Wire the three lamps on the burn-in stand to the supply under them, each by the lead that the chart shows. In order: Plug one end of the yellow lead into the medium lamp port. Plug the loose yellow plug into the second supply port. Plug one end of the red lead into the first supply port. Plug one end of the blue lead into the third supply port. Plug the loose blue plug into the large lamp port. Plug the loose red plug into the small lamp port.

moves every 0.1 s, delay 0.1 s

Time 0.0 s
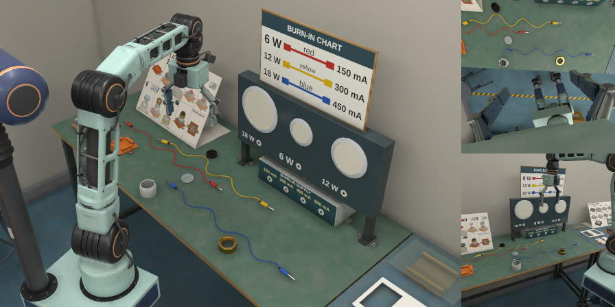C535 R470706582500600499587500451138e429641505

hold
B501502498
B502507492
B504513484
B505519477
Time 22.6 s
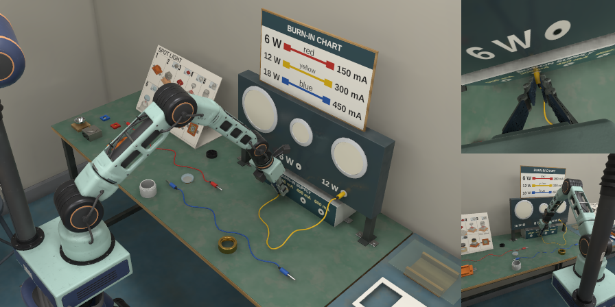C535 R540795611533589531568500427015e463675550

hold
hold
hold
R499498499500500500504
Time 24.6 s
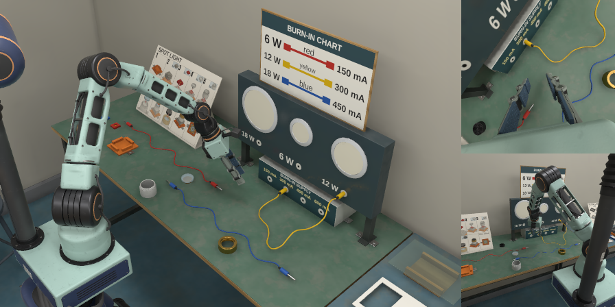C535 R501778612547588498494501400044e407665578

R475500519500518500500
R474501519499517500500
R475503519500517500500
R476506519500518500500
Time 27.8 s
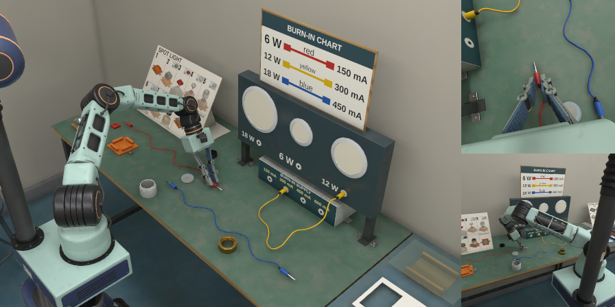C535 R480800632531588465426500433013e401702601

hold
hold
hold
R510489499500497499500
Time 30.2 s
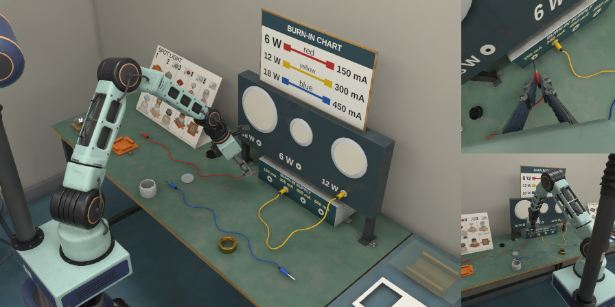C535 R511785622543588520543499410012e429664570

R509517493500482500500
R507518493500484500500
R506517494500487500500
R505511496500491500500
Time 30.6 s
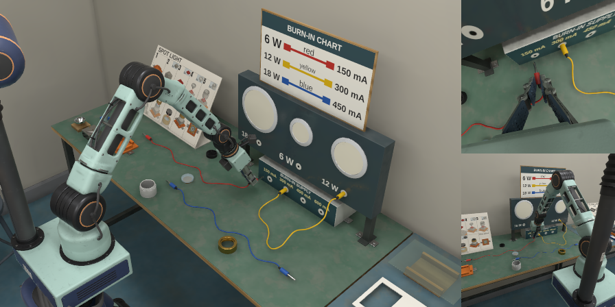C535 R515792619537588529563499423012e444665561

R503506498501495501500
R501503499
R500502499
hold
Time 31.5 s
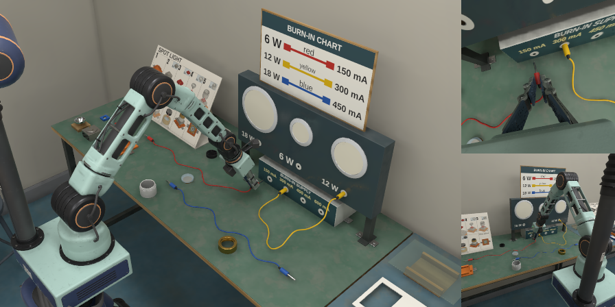C535 R517794619535588531568500426012e450667557

R509501505
R508501506
R508500507500500500500
R510499509
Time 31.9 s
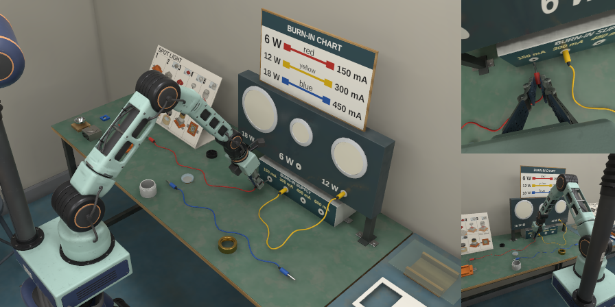C535 R520795621533589531569500427012e452670558

R512498511
R513499512
R514499513
R512499512
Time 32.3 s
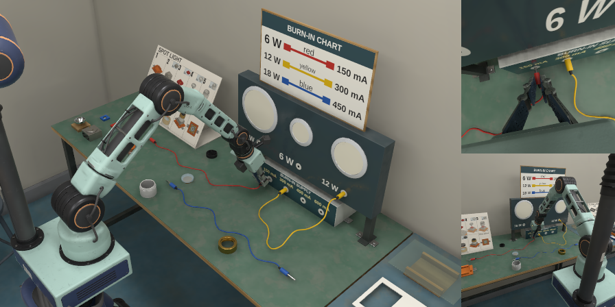C535 R525795625532590530568500427013e455673560

R512498512
R509499509
hold
hold
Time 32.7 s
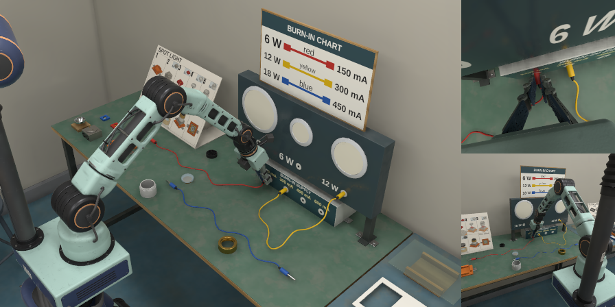C535 R527795626532590530568500427012e455675561

hold
hold
R503499503
R500500501
R499500499
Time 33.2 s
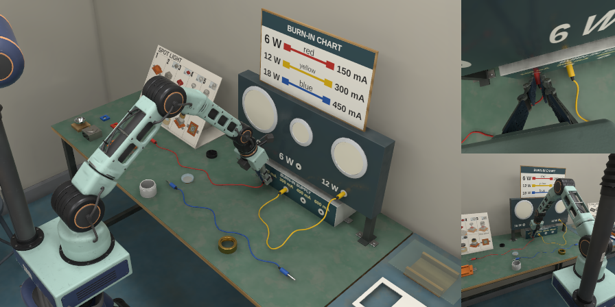C535 R527795626533589530568500427012e455674561

R499500499
hold
R499500499500500500519
hold
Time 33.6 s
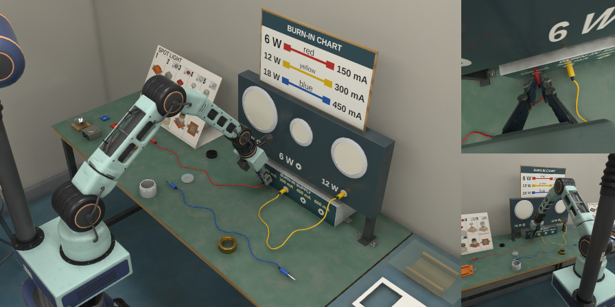C535 R527795626533589531568500427013e455674561

hold
hold
hold
hold
R499498499500500500505
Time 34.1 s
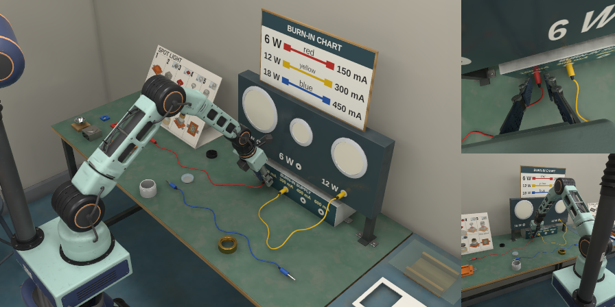C535 R526795626533589531568500427032e455674560

R495487495
R490474490500500500506
R485466483500503500500
R482468477500508500500
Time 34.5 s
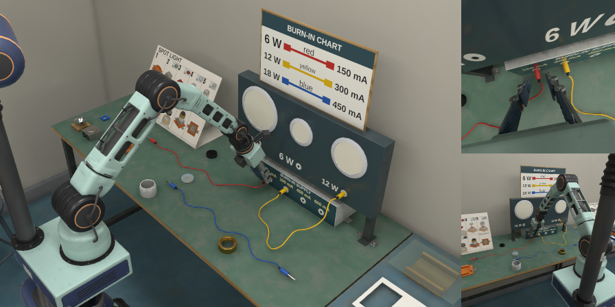C535 R522785622534589531567500426040e449665556

R480475473500513500500
R479483470500517501500
R480487468500519501500
R481488468499519500503
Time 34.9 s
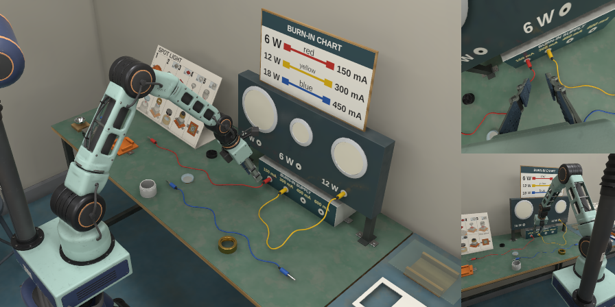C535 R513777609540589523549501413040e433655555

R482488467499519500500
R486489467500519500504
R491491463499519500500
R496492460499519500500
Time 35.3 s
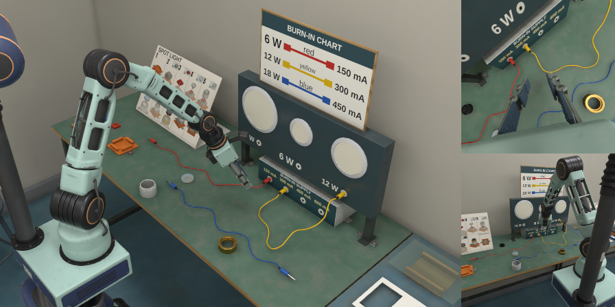C535 R507772593545588511522500403044e419650555

R506494456499519500500
R515497453499518500500
R524501452499516500500
R528504454499515500503
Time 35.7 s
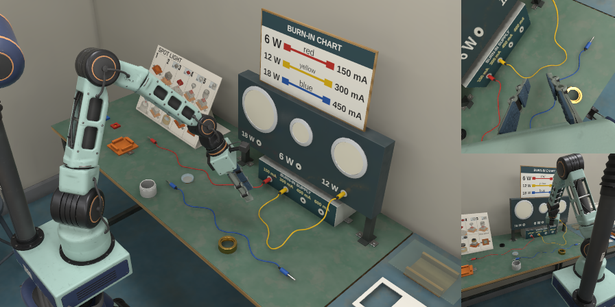C535 R513770573547588498496500400045e418649554

R530508454500516500500
R528511456500517500500
R522514460499518499500
R517516465499518499500
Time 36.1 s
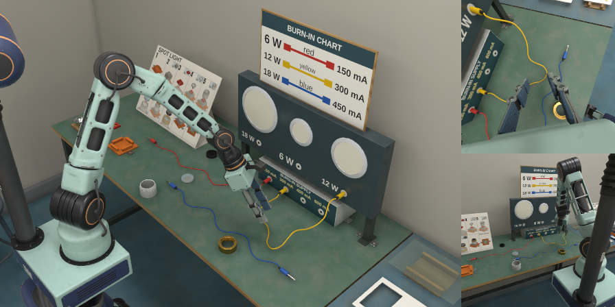C535 R525775554544589486470500405048e428654558

R512517470500518499500
R510517472500518499500
R507518475500518500500
R506518476500518500503
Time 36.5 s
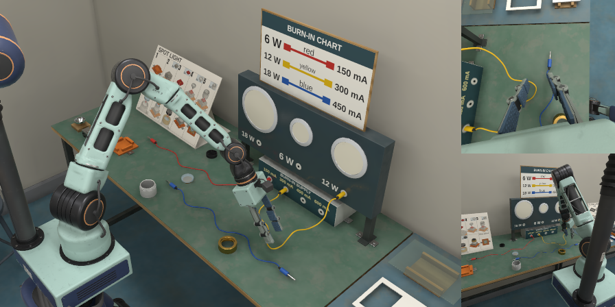C535 R529782542539588474445500417047e436663565

R505518477500517499500
R505515480499515499500
R503510487499510500500
R502505493500505500500
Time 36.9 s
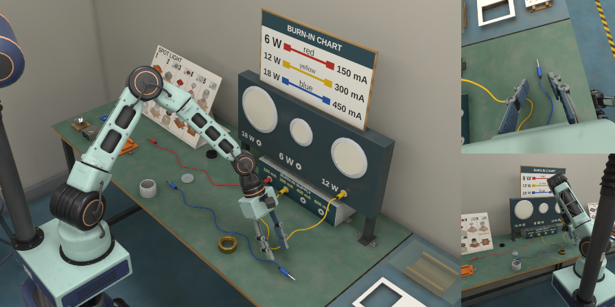C535 R531789533533588466428500430051e442671570

R500502496
R500501499500501500500
hold
hold
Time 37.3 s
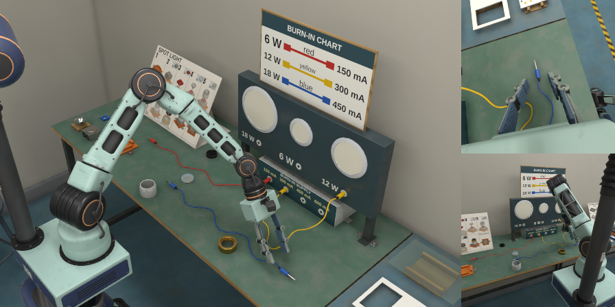C535 R531790532532588465426500432051e443671570

hold
R504512497500500500479
R508523494500501500476
R508525493
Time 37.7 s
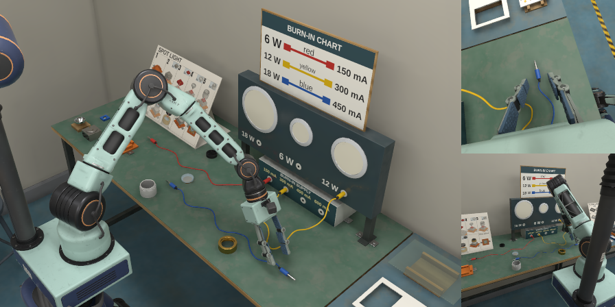C535 R533795531531588465426499433043e447675570

R506519495
R504512496
R503507497501500500500
hold
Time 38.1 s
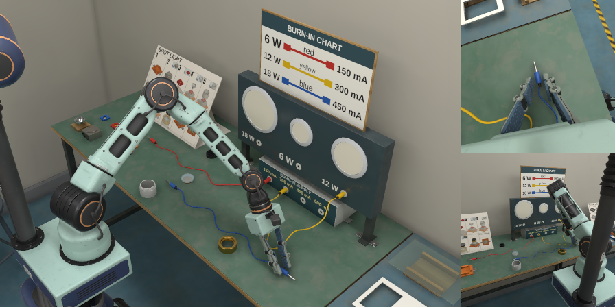C535 R535801529531588465426500433027e451679570

hold
hold
R500500500500500500474
R500500500
hold
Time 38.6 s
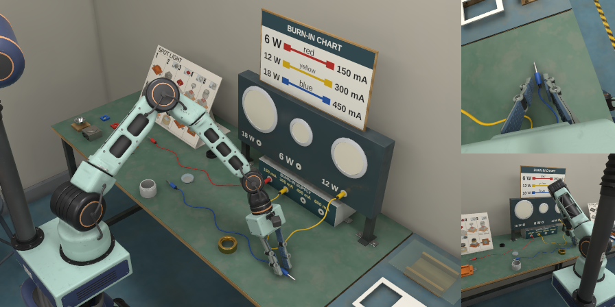C535 R535801529531588465426500433023e451679569

hold
hold
hold
hold
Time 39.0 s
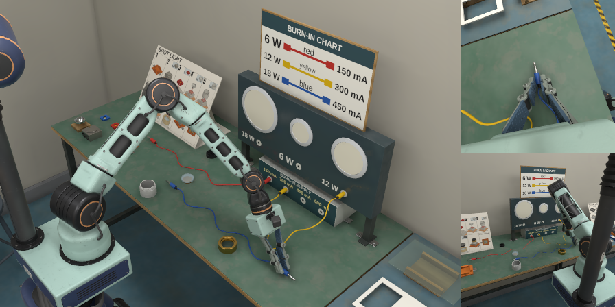C535 R535801529531588465426500433013e451679569

hold
R508489495500495500500
R518478489500490500500
R523470486500486500500
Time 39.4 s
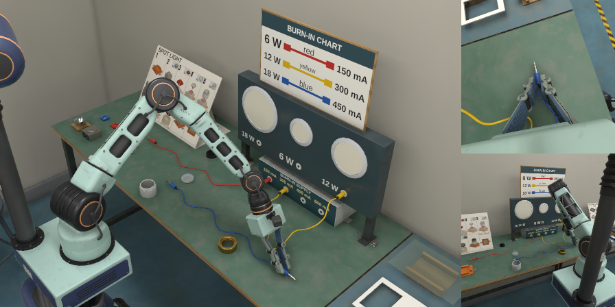C535 R537798528533588467429500429012e452675565

R525467488500483499500
R522468494500482499500
R518473499500482500500
R513478506500482500500
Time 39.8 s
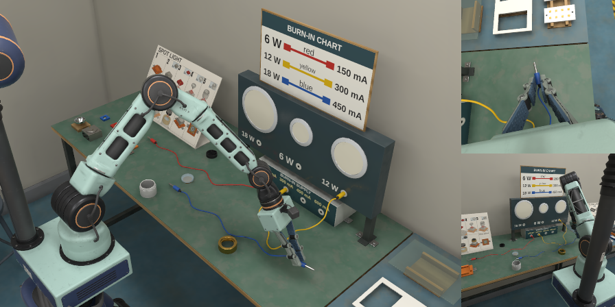C535 R547784524541588476450500414012e453664549

R509482511500483500500
R505485517500483500500
R502489521500482500500
R499491526500482500500
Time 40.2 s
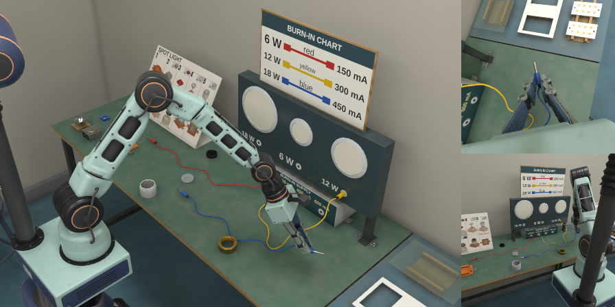C535 R551776530546588488475500403012e451658540

R496494529501483500500
R495495531501482500500
R495495530500482500500
R495495530500483500500
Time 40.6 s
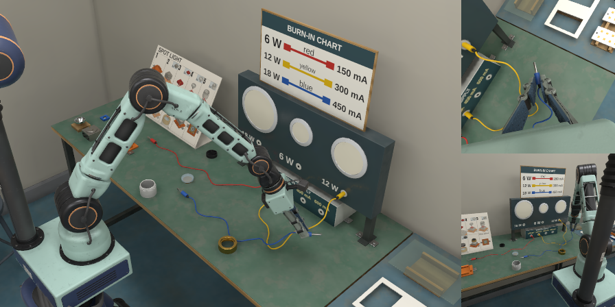C535 R549774542548588501502500400012e449655534

R495495532501482500500
R495496531501482500500
R495497531500482500500
R495500533500482500500
